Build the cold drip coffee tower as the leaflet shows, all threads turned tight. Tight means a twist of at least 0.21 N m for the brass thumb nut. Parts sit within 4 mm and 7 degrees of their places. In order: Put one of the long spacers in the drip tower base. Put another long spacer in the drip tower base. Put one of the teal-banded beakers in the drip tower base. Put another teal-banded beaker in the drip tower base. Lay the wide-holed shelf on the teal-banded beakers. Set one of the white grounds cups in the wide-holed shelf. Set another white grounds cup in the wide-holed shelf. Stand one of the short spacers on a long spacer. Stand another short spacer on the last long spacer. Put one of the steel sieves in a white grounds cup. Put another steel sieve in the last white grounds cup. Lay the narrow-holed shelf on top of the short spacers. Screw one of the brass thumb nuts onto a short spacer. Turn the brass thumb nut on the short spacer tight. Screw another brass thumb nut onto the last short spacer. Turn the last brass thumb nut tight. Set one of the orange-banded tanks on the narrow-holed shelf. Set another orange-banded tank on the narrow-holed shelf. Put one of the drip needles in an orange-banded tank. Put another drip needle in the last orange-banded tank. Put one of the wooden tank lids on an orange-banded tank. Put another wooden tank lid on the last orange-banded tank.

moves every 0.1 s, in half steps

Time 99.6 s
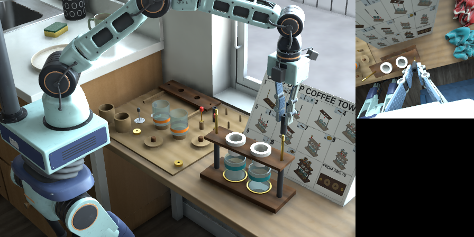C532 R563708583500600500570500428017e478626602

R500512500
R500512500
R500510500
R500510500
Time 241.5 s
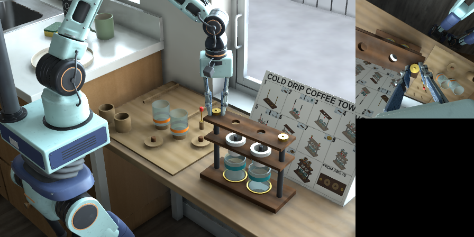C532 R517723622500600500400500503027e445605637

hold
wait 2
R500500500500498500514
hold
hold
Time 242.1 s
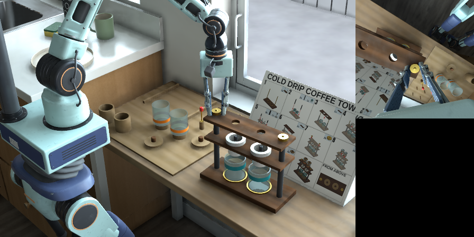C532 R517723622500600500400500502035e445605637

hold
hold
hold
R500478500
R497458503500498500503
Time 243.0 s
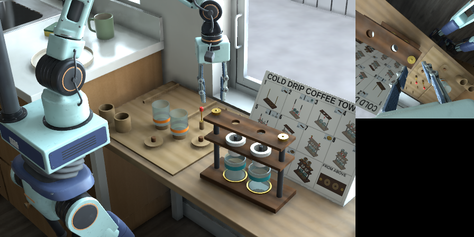C532 R514713628500600500401500485048e438601633

R476516540500464500500
R476518540500462500504
R477522541500462500500
R477526541500464500503
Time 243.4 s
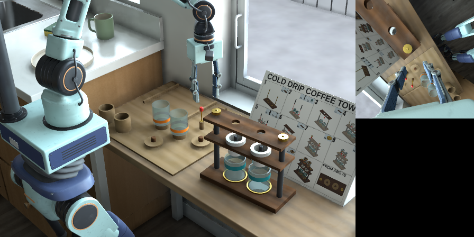C532 R509717636501600500409500457055e435600634

R476526540500464500500
R476526540502462501503
R476526540502462501500
R477526541500464500504
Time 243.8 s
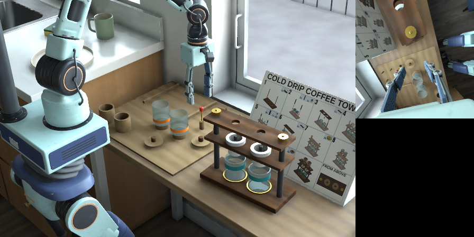C532 R504723645500600500425500434061e435600635

R477526541500464500500
R476526540500462500504
R477526538500462500500
R476526540500464500503
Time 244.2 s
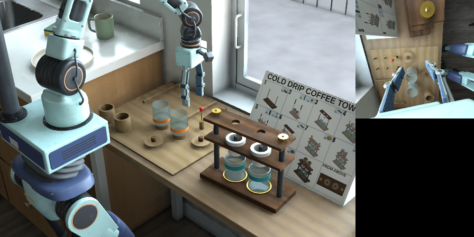C532 R499729654500600499447500415069e435601638

R477528541500464500500
R476528540502462501503
R476526540502462501500
R477524541500464500504
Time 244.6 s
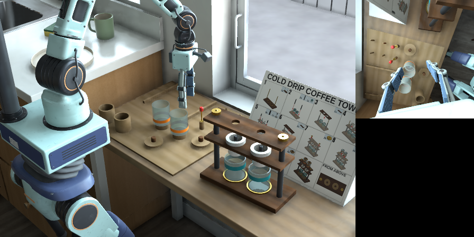C532 R494735663500600500473499404076e436603641

R477526541501464498500
R477528538503464500503
R478530536502466501500
R479532535500468500500
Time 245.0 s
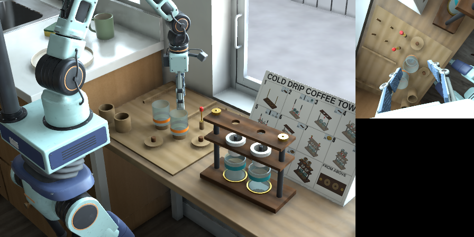C532 R489741671500600500500500400083e437605645

R486532527500476500500
R490528515500486500500
R497520507500492500500
R497512503
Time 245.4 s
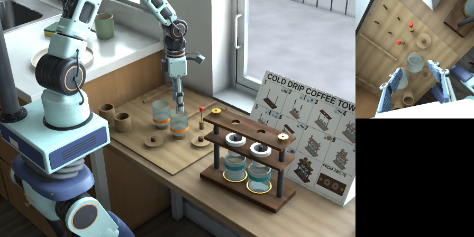C532 R487747676500600499513499401083e439608649

R499508502
hold
R500502500
hold
hold
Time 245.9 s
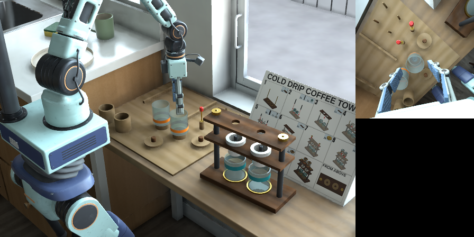C532 R486749676500600499514499401083e440609649

hold
hold
R501516498502500501500
R501532498
R501542498
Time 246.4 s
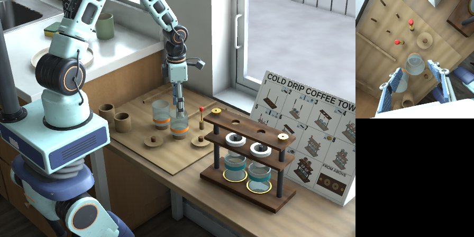C532 R487753676499600500514500401083e442611650

R500542500501500498500
R498536499
R500524497
R500514500
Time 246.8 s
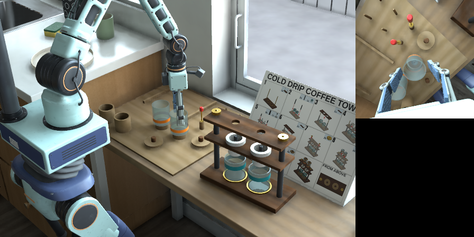C532 R487760675500600500514500401083e446615653

R500508500
hold
R500500500
R499500502500500500471
hold
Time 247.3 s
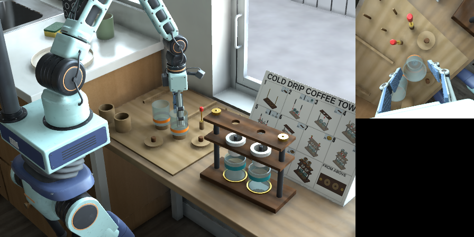C532 R486761675500600500514500401083e447615653

R500500500
hold
hold
hold
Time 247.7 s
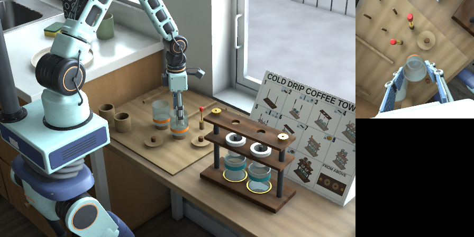C532 R486761675500600500514500401064e447615653

hold
hold
R500480500
R501458498
R504442495500498500500
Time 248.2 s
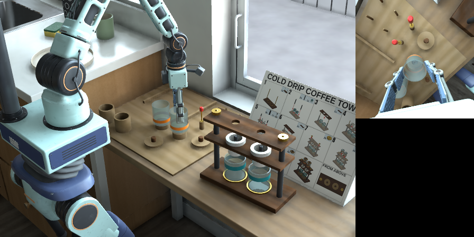C532 R487756675500600501514501401064e444613652

R510436488
R520430475500496500500
R529428464500492500500
R537424451499490502500
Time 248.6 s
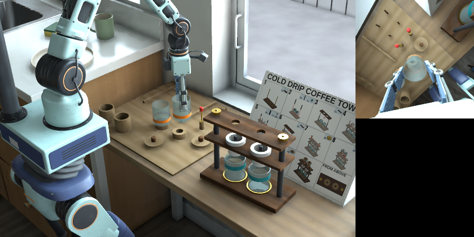C532 R491741670500600501517501402064e439605643

R544424446499490502500
R548422441500490500500
R549422439500488500500
R548422438500488500500
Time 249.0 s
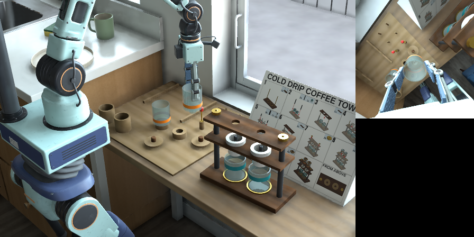C532 R500724658500600501526501403064e437600631

R548422438498488499500
R549422439498490499500
R549422439500490500500
R550428438500488500500
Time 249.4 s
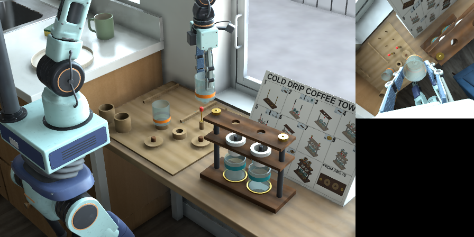C532 R511707644500600501534501406064e435597624

R554434433498488499500
R559456424498486499500
R564482418500484500500
R569496415500484500500
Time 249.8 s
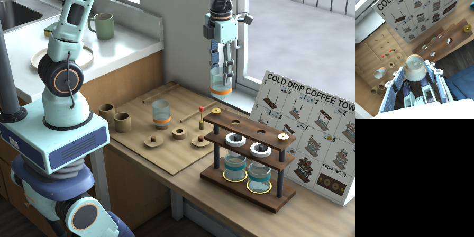C532 R523697628500600501544501410064e441599620

R569500415498484499500
R568504413498484499500
R566506415500484497500
R564510418500486497500e558536483
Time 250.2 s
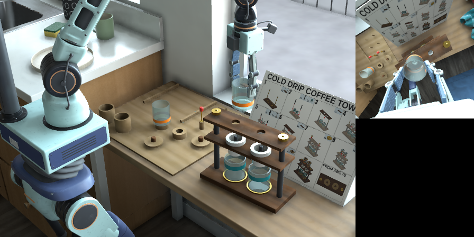C532 R538698609499600501555501416064e454605616

R558514426498486499500
R543520447498490499500
R526522467500494497500
R513516484
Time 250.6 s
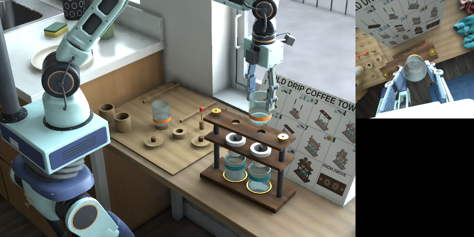C532 R548702596500600501561501421064e464612613

R505512494
R501508498
R500504500
hold
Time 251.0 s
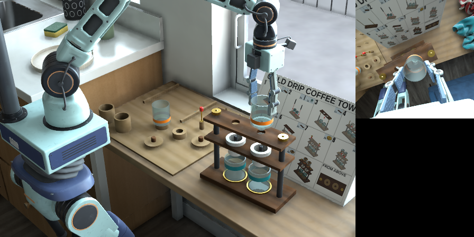C532 R549704595500600500561500421064e465613612

hold
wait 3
R498502499
R498506499
R498510499
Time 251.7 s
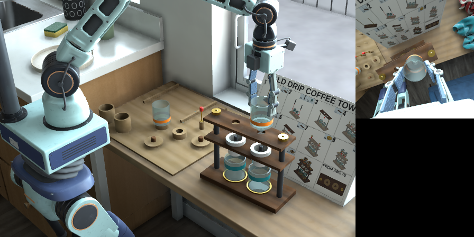C532 R549705595500600500561500421064e465613612

R498510499
R498510499
R500510500
R500510500
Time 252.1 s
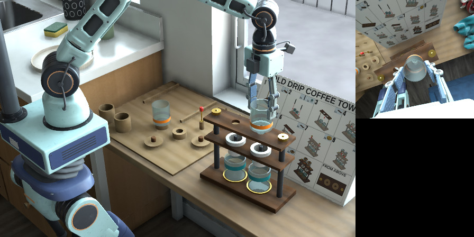C532 R549708595500600500561500421064e466613612

hold
hold
hold
R499510502
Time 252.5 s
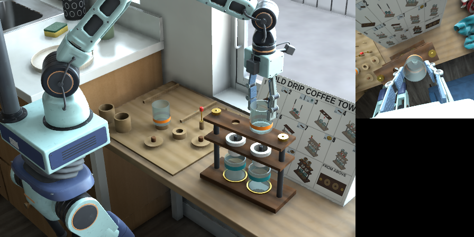C532 R548708595500600500561500421064e466613612

R499522502
R500522500
R501510498
R500502500
hold
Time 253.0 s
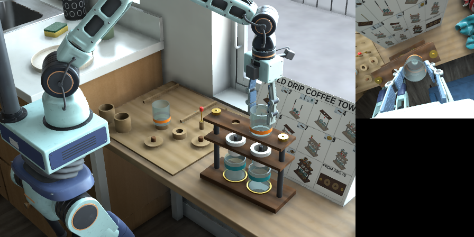C532 R548712595500600500561500421064e467614612

hold
R500502500500500500513
hold
hold
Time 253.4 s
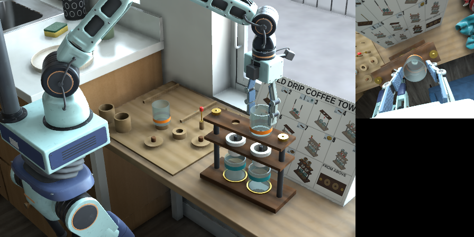C532 R548712595500600500561500421077e467614612

hold
hold
hold
R500480500
R497456503
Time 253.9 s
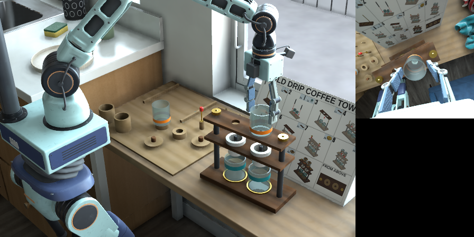C532 R548709595500600500561500421078e466614612

R486438517
R471440536
R453462557
R440492575
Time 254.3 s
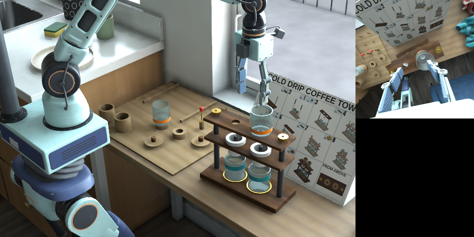C532 R541699605501600500561500421077e458607615

R435510581
R435518581499500502503
R437526578
R437536578
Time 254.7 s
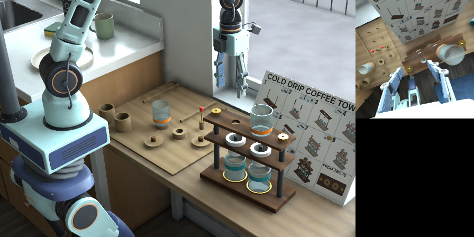C532 R527704622501600499561499421080e446601620

R438540576
R438542573
R438542576
R438542576
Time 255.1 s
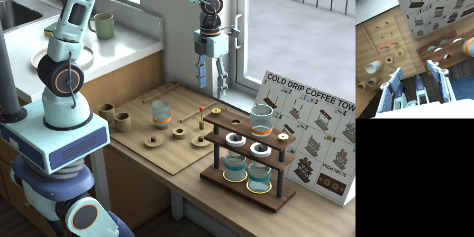C532 R513714639501600499561499421081e439599623

R440540575
R440540575
R440542575
R438544576
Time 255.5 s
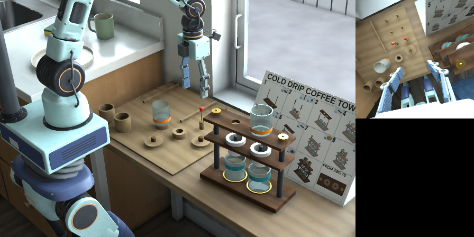C532 R500723656500600499561499421081e436598628

R438542576
R440540575502500501503
R440542575
R440544575
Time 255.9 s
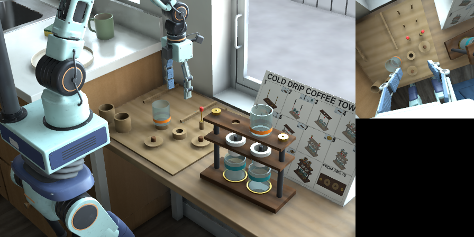C532 R486732672500600500561500421084e435600636

R440542575
R440542575e487518551
R446544567
R452544559
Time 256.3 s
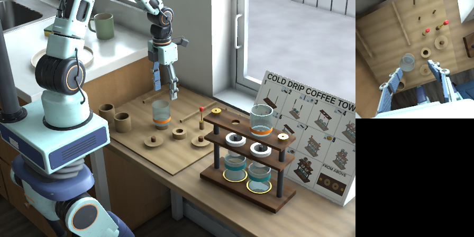C532 R474742688500600500561500421084e432605647

R467538540
R481528523
R491518511
R496512505
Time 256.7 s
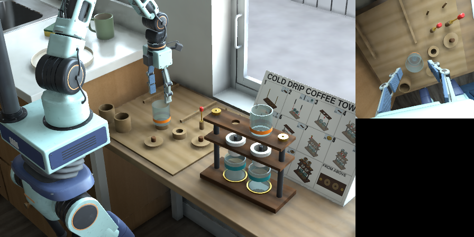C532 R470748693500600500561500421084e432608653

R499508502
R500504500
hold
hold
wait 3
